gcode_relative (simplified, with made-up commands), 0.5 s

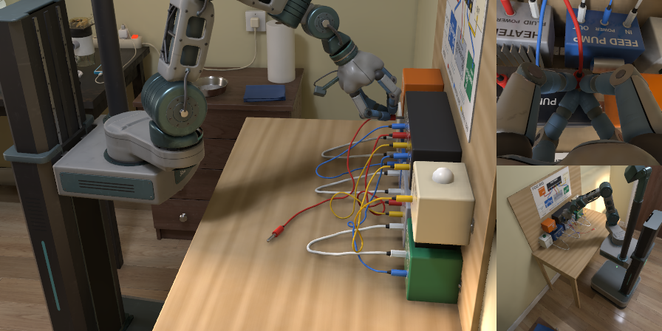R 627 141 982, 59 12 -80, 41 80 43, 8, tips 0 -17 153, 14 0 153, 0 10 151, -10 0 151. Base. Camera 676 -1212 1551, -24 85 -47, 97 25 -5

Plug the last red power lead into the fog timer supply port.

G91 G1 X14.9 Y-0.5 Z2.1 A2.1 B-9.3 C-4.6 S0.0
M100 (thumb) 0.0 13.1 -9.3
M100 (index) -18.6 0.0 -17.3
M100 (middle) 0.0 -17.9 -15.9
M100 (ring) 17.8 0.0 -16.1
